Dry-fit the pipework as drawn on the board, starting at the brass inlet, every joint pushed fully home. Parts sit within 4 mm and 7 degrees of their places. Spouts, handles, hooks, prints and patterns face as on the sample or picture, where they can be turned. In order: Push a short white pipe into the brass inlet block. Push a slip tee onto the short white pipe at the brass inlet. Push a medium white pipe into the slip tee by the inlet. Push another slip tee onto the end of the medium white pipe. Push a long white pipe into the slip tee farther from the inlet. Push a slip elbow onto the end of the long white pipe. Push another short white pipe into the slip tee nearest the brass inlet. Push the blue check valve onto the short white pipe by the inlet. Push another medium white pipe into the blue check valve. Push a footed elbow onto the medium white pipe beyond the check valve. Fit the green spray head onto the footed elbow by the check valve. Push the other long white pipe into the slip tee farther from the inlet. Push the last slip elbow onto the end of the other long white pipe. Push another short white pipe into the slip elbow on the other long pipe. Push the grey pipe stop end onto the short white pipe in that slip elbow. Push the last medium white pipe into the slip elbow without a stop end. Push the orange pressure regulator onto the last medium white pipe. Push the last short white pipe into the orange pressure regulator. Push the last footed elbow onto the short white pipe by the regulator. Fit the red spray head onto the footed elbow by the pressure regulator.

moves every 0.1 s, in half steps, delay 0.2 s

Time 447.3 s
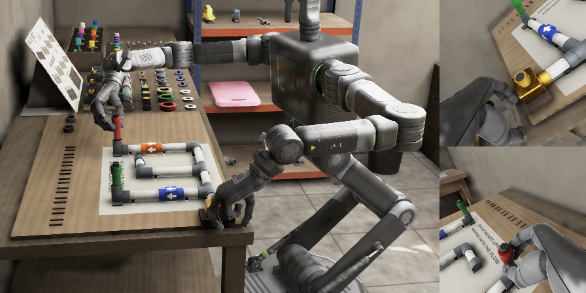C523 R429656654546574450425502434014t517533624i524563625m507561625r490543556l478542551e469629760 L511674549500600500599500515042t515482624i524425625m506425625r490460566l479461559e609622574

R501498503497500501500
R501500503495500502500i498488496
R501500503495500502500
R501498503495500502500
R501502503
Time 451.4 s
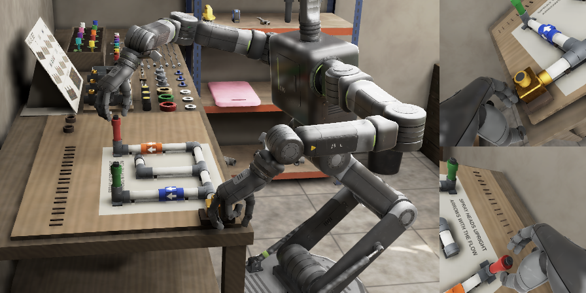C523 R430646652501600499426500433040t515519625i524575626m506574625r490540566l479539560e471603746 L511674549500600500599500515042t515482624i524425625m506425625r490460566l479461559e609622574

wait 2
Rt500506500i500494500m500495501
R504500501t500512500i500488500m500490501
Rt500513500i500487500m500489500
R503500503t500506499i499496499m500497499
R503500503t502523492i498488496m499488495r500500498l500501498
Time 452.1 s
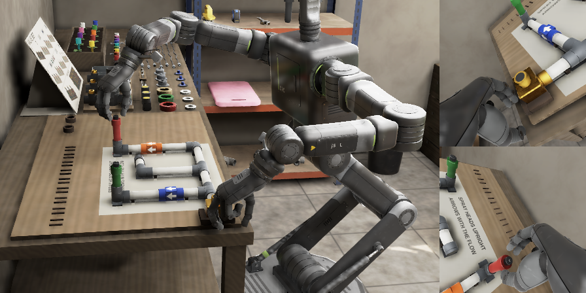C523 R430646652500600500426500432030t515524625i524569626m506570626r490540566l479539560e472602745 L511673549500600500599500515042t515482624i524425625m506425625r490460566l479461559e609622574

Rt500503500i500497500m500495500r500500501l500501500
Rt502515495i499491498m500492498r500500499l500500499
Rt505533482i497482492m499485492r500501498l500500498
Rt507543471i496477488m499479487r500500497l501500497
Rt505536478i497481491m499483490r500500497
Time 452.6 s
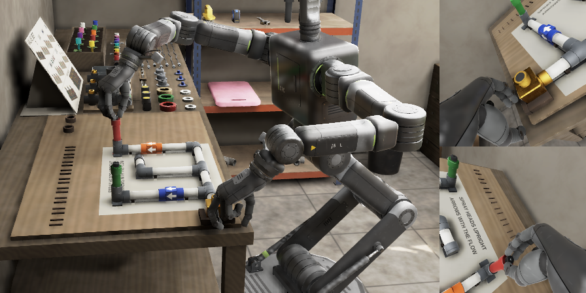C523 R430647652500600500426500432009t515536624i524560625m506560625r490540566l479539559e472602745 L511673549500600500599500515042t515482624i524425625m506425625r490460566l479461559e609622574

Rt504529484i497483493m501484492r500500497l501501498
Rt502522488i497488495m503484492l501501498
Rt502519490i497490496m503484493r500500497l500500498
Rt502512494i497492497m502485493r500500497l500500498
Rt503504499i498495498m500491496
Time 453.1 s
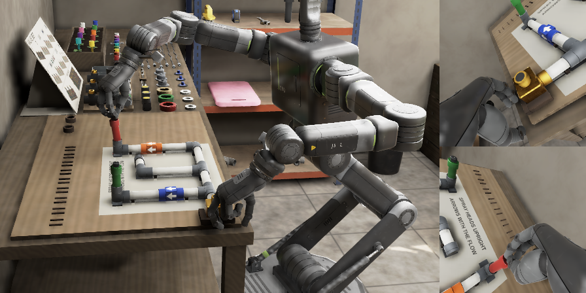C523 R430646652500600500426500433000t516549618i524554623m503563625r490540561l479540555e472602745 L511673549499600500599501515042t515482624i524425625m506425625r490460566l479461559e609622574

R503496503t502498501i499498499m500495497r500500501l500500501
R503490503t501487505i500505501m501502500r500499503l500500503
R501486503t501479507i501509502m501506502r500500506l500499503
R501484503t501479507i501509502m501507502
R503488503t500484505l500500502
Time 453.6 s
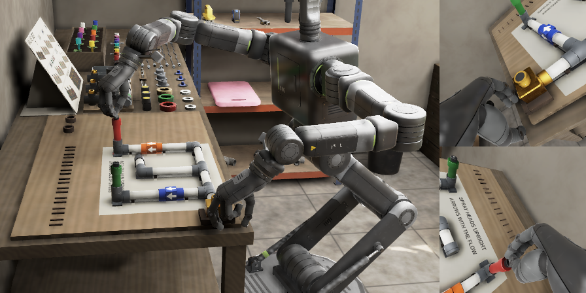C523 R430646652500600500426500432000t514551617i523555623m505557623r490540560l479540555e472602745 L511674549500600500599500515042t515482624i524425625m506425625r490460566l479461559e609622574

Rt500491502r500500502l500500502
R501494503t500498500
Rl500500502
hold
Rt500501500l501500501
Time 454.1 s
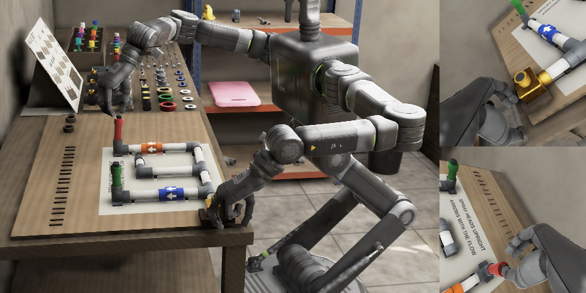C523 R430644652500600500426500432021t515528625i524564625m506564625r490540566l478539558e472601745 L511673549500600500599500515042t515482624i524425625m506425625r490460566l479461559e609622574

Rt500503500i500497500m500498500
R502498505497500501500t500505500i500495500m500495500
R505498508495500502500i500495500
R506498513492500505500t500504500i500495500m500495500
R506498517491500507500t500504500m500496500
R508500518488500508500t500506498i499497499m500497499
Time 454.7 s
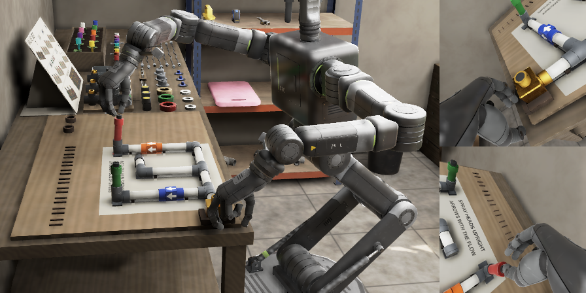C523 R430644653499600498426498432011t515533624i524559625m506560625r490540566l479539559e472601746 L511674549500600500599500515042t515482624i524425625m506425625r490460566l479461559e609622574

R511500517488500508500t502521492i498489496m499490495r500501498l500500498
R510500512492500505500t500503499i500498499m500498499r499500500l500499500
R507498509495500502500t501512495i499493497m499494497r500500498l500500499
R502498505497500501500t501504499i499497499m500499500r500500497l501500497
Rt500496502i500501501m500502502l501501497
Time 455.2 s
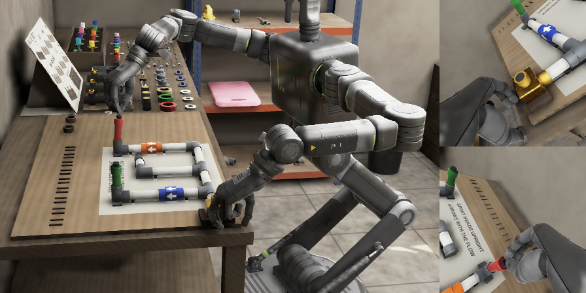C523 R432644656493599490427488433000t516544622i523553624m506552623r490540565l479539558e471602755 L511673549500600500599500515042t515482624i524425625m506425625r490460566l479461559e609622574

Rt500495502m501503502r500500497
Rt499494502i500502501m501503502r500500502l500500502
Rm500502501r500500502l500500502
R501502503
R502506501r500500502l500500502
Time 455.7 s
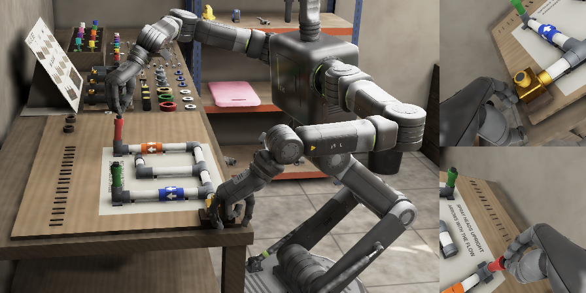C523 R432644656492599489427486433000t515540623i523554625m506555625r490540562l479540556e471602756 L511674549500600500599500515042t515482624i524425625m506425625r490460566l479461559e609622574

R502508501e500498494
R500506500r500500502
R500506500
R497506497503500497500
R494504493508500496500
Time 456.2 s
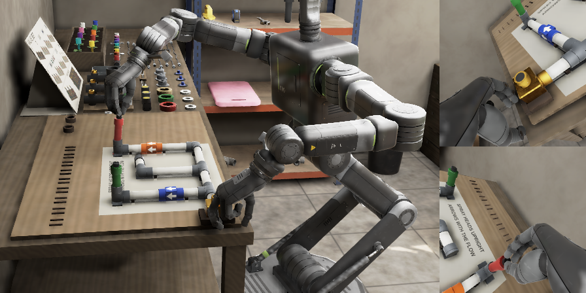C523 R432645656492599488427486433002t515538624i523555625m506555625r490540566l479539559e471602756 L511673549499600500599501515042t515482624i524425625m506425625r490460566l479461559e609622574

R493504491510500495500m501503502
R495504492508500495500
R496504494508500496500m501505503
R498508499
R501512503m500505503
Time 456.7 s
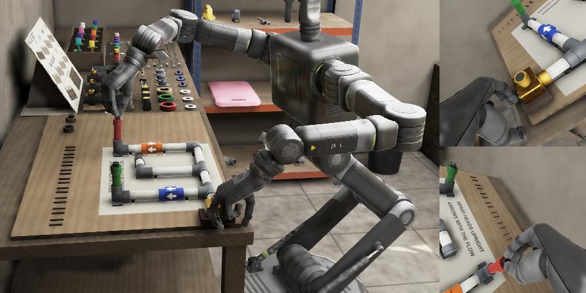C523 R431645654495600494427492433002t515538624i523555625m506553624r490540566l479539559e471602750 L511674549500600500599500515042t515482624i524425625m506425625r490460566l479461559e609622574

R501516503t500500501m500506503
R501518503
Rm501507504
hold
hold
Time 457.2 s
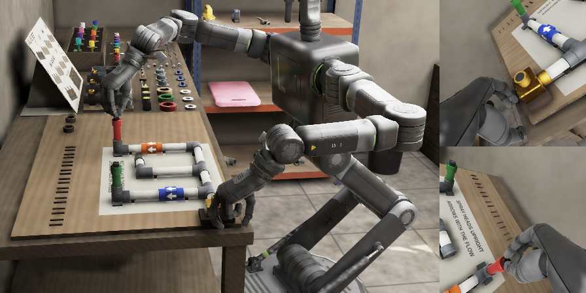C523 R430645653495600495427493433001t515539625i523555625m506554624r490540566l479539559e471602749 L511673549499600500599501515042t515482624i524425625m506425625r490460566l479461559e609622574

R503524503m500507504
R503530503t500498500
R503536503
R501540503m501508505
R501542503t501498500
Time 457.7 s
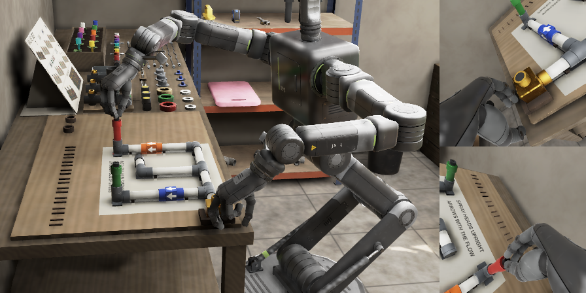C523 R430646653494600495427492433001t515539625i523555625m506555624r490540566l479539559e471602749 L511673549499600500599501515042t515482624i524425625m506425625r490460566l479461559e609622574

R501542503t501497500
R503542503m501509506
R502544505m501510506
Rt501500500m500507505
R502542505t501508497i499496498m500500501r500500498l500500499
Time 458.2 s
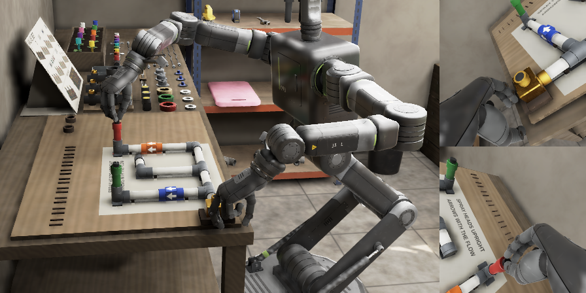C523 R430648653493600494427491433002t515537624i523555625m506554623r490540566l479539559e471604749 L512673549499600500599501515042t515482624i524425625m506425625r490460566l479461559e609622574

R502530505t502516494i499492497m500496499r500500497l500500497
R500518504t503524490i498488495m499491497
R501506503t504528487i497486494m499489496r500500497e502492494
R499498502t504526487i497486494m499492496r500500497l501501498
R499496502t504521490i497488495m500495498l501501498
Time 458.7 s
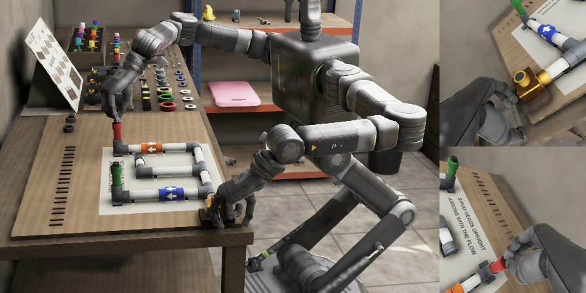C523 R430649653495600495427493432000t515543622i524553625m505550621r491540563l479540557e471604749 L511673549499600500599501515042t515482624i524425625m506425625r490460566l479461559e609622574

Rt503513494i498492496m501498499r500500497l501501498
Rt501505498i498498499m501501501l500500498
Rt500498501i500502500m501503502r499500497l500500498
Rt500496502i500502501m500503503r499501498
R503502503t500493502i500503501m500505503r500500506l500499505
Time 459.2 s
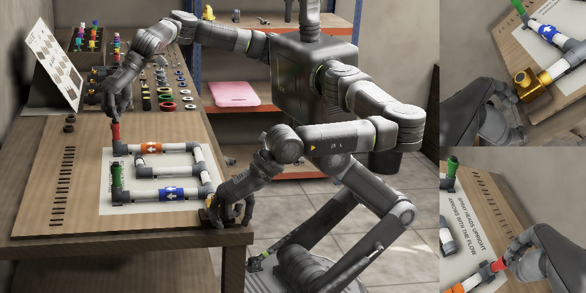C523 R430648653495600496427494432000t515545622i523552624m506551622r491540559l479540554e471603749 L511673549499600500599501515042t515482624i524425625m506425625r490460566l479461559e609623574

R503504503r500500507
R505506504t499496501m500506502
R505504504i500501500m501506503r500500502
R505500504m501506503r500500502l500500501
R503494503m501506504r500500501
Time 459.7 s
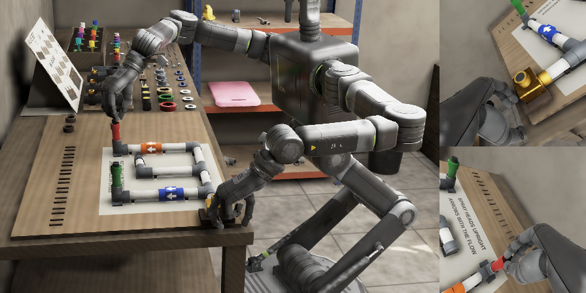C523 R431648654495600496427493433001t515538624i523555625m506553623r490540565l479539558e471602749 L511673549499600500599501515042t515482624i524425625m506425625r490460566l479461559e609623574

R501488503
R501482503m500505503
R502484501
Rm500498499
Rm500497498
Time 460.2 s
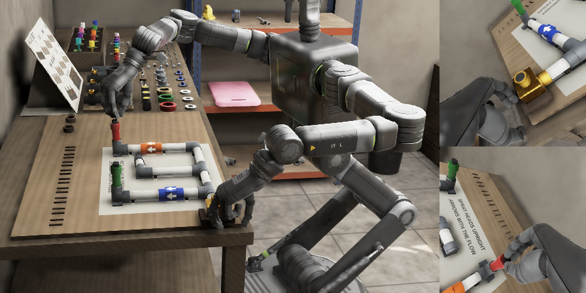C523 R431646654495600496427494432005t515537624i523556625m507559627r490540566l478539559e471602750 L511674549500600500599500515042t515482624i524425625m506425625r490460566l479461559e609623574

Rm500497498
R503500503t500497500i500503500m500502499
R507500505500502500500t500492500i500509500m500508500
R514500507500504500500t500486500i500514500m500513500
R530500511500510500500t500484500i500516500m500516500
R549504516501514498500
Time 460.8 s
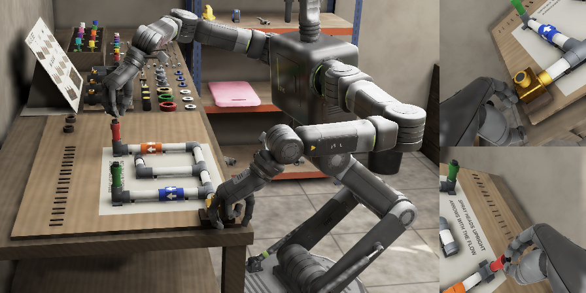C523 R432646654495600496426494433010t515535624i523559625m507559625r490540566l478539559e471601750 L511673549500600500599500515042t515482624i524425625m506425625r490460566l479461559e609623574

R569506521501518498500
R582506526501522498500e507476509
R590508527501526496500e509470503
R594508529501526496500e510470495
R594512529501526496500
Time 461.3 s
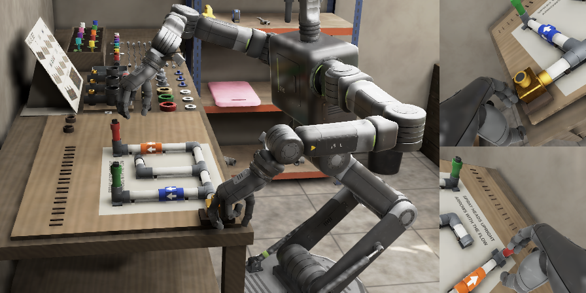C523 R445647658496600497418495443041t515519624i523575625m507575625r490540566l478539559e472598753 L511673549500600500599500515042t515482624i524425625m506425625r490460566l479461559e609622574

R594510529501526496500
R596512529502528494500
R594512529501526496500e513480466
R594520529503526497500e513480460
R590532527503524497500e512490451
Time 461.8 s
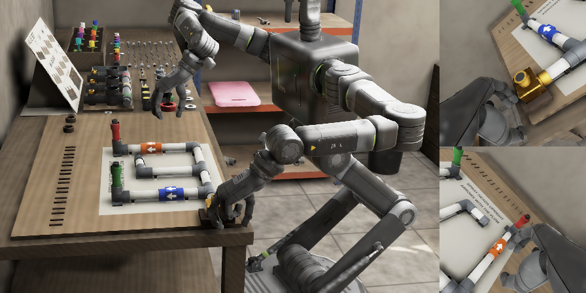C523 R469650665498600498407497465042t515519624i523575625m507575625r490540566l478539559e474592751 L511674549500600500599500515042t515482624i524425625m506425625r490460566l479461559e609622574

R577548522501522496500
R559566518501516496500
R534570511501510496500
R513564505
R503544503
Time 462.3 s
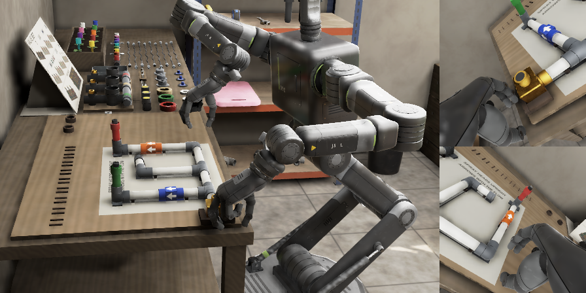C523 R490660670499600500401499484042t515519624i523575625m507575625r490540566l478539559e476592741 L511674549500600500599500515042t515482624i524425625m506425625r490460566l479461559e609622574

R501526503
R501508503
hold
hold
R501498498 L499498508
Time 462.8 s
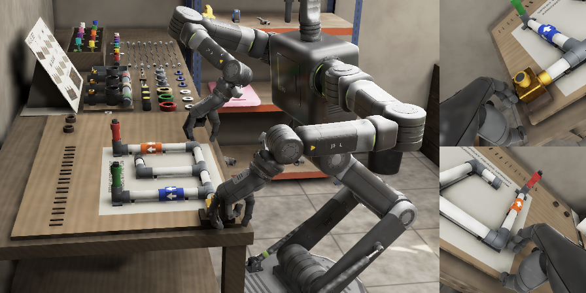C523 R492671671500600500401500486042t515519624i523575625m507575625r490540566l478539559e475598737 L511673549500600500599500515042t515482624i524425625m506425625r490460566l479461559e609622574

R503498493499500502500e505494487 L499498515
R505498481e509492476 L498498523
R508496473 L499498525
R507496475 L498498523
R507496481i503501501
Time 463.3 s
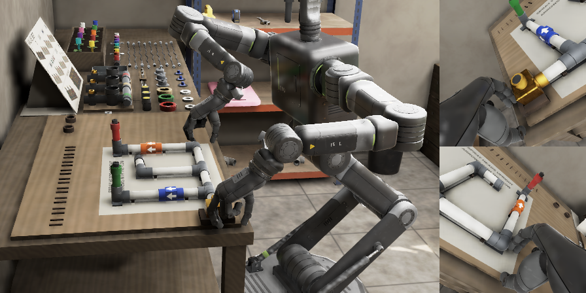C523 R492671669500600501401500486041t515519624i522574625m507575625r490540566l478539559e476597735 L511674551500600499599501515042t515482624i522424625m506425625r490460566l479461559e610622574

R506498483i505502501 L495498519
R507498481i506502501 L495498519503504499500i504502501
Ri507502500 L495500519i505502501
R506500483i508502500 Li506503500
R504500482
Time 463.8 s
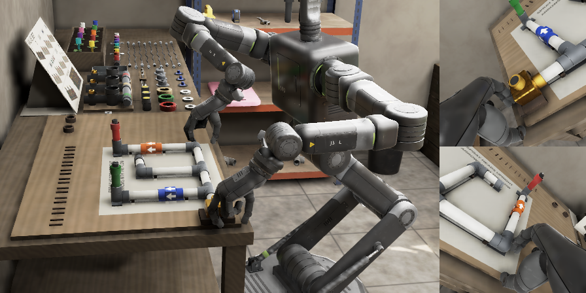C523 R492671667499600502401499488042t515519624i519575625m506576625r490540566l478539559e477597732 L511673551500600499598500517043t515482624i520423626m506425625r490460566l479461559e610622574

Ri509501501 Li506503500
Ri510501501 Li506503500
R506500485 Li507504500
R504500495i511501501 L498502512
R504500506 L499502502i506504499
R503500516i510501500 L502502494i506505499
R501500522i508500500 L504502489
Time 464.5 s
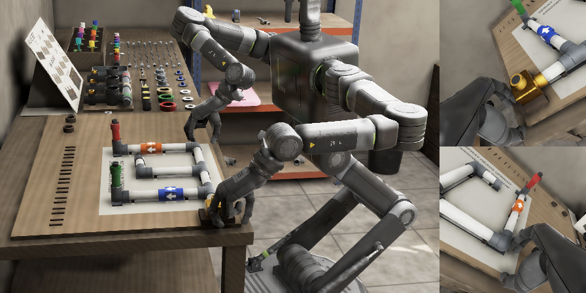C523 R492671668499600501401499489042t515519624i522575626m507576625r490540566l478539559e477597732 L511673551500600500598500518043t515482624i523423626m506425625r490460566l479461559e610622574

R499498519i505499500 L502500488
R499498515 L500496494i501502500
Ri499499500 L501494498i497498500
Ri495499500 Li496497501
Ri494500500 Li496497500
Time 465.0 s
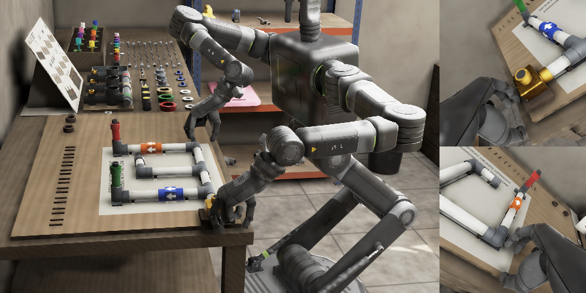C523 R492671672500600500401500486042t515519624i531576626m507576625r490540566l478539559e475597737 L512674547500600500599500515040t515482624i528428625m506425625r490460566l479461559e609623574

Ri495500500
R501496503t500498500i497502500m500502500 Lt500502500i499497500m500497500
R501490503t500492500i498507500m500507500 L501490503t500508500i500492500m500492500
R501482503t500487500i499513500m500513500 L501482503t500513500i500487500m500487500
R502466505t500483500i499516500m500516500 L502462501t500516500i500484500m500484500
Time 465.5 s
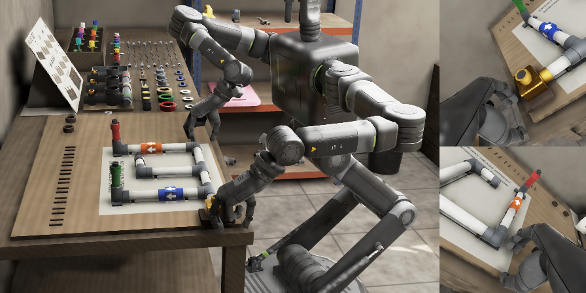C523 R492671672500600500401500485044t515518624i525576626m507577625r490540566l478539559e475597738 L511674547500600500599500515044t515483624i524424625m506423625r490460566l479461559e609623574

R504446508i500512499 L506442500t500512500
R509428521e511452528 L520420497
R517416534 L534410494
R523410543i500501500 L545402489i500499500
R526410546 L547402488
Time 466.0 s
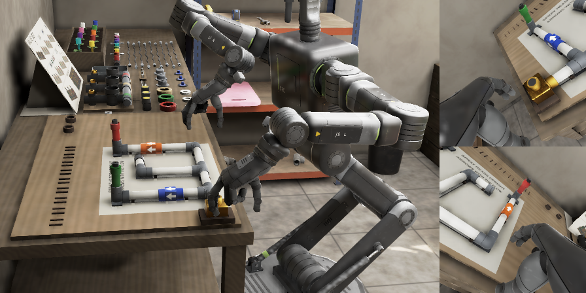C523 R493659675500600500401500485079t514500624i524594625m507594625r490540566l478539559e476591742 L514661546500600500599500515079t515500625i524406625m506406625r490460566l479461559e610621574

R525412548 L548404486
R524418545 L547410488498500499500
R520428539e524454543 L540422489
R516440532e533446542 L533436491
R511460521e529458530 L521458495
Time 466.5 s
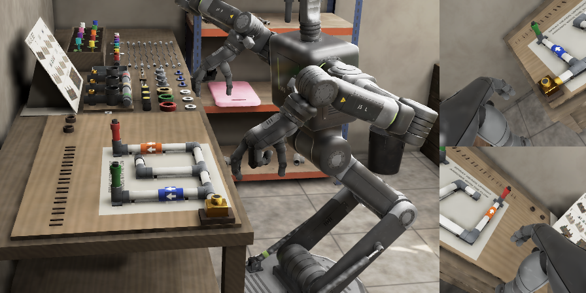C523 R499636686499600500401499485080t514499624i524595625m507594625r490540566l478539559e480579754 L526637543500600499599500515080t515501625i524406625m506406625r490460566l479461559e614619575

R506480513501500498500e516480514 L511476498
R502492505
R499496502
L499498502
hold
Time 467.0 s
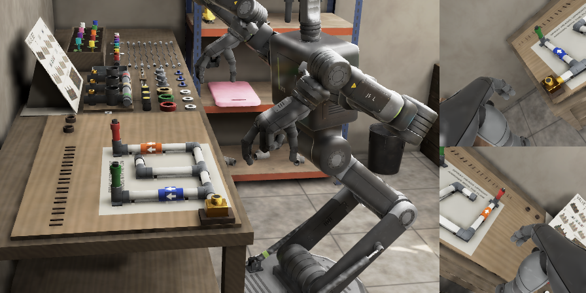C523 R502629690500600500401500485080t514499624i524595625m507594625r490540566l478539559e486571761 L530629541500600499599500515080t515501625i524406625m506406625r490460566l479461559e613618575

hold
hold
hold
hold
hold
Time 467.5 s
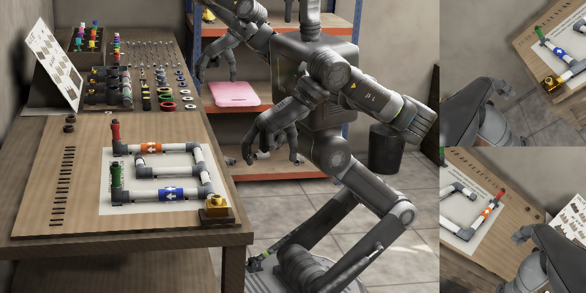C523 R501629689500600500401500485080t514499624i524595625m507594625r490540566l478539559e486571761 L530629541500600499599500515080t515501625i524406625m506406625r490460566l479461559e613618575

hold
hold
hold
hold
hold
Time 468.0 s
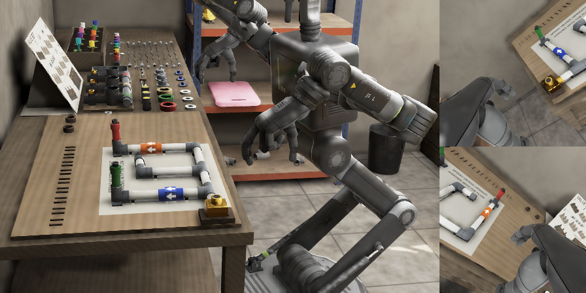C523 R501629689500600500401500485080t514499624i524595625m507594625r490540566l478539559e486571761 L530629541500600499599500515080t515501625i524406625m506406625r490460566l479461559e613618575

done
